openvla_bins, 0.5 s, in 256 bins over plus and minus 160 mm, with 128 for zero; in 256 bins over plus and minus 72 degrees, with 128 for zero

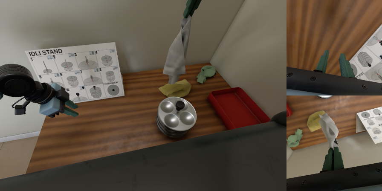R 148 -271 368, -15 40 90, -97 10 -21, 2. L -291 62 475, 24 50 83, -35 -76 55, 29. Base. Camera 563, 0 -60 -80

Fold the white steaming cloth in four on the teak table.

68 153 124 122 128 129 13 128 128 128 128 128 128 67 128 128 128
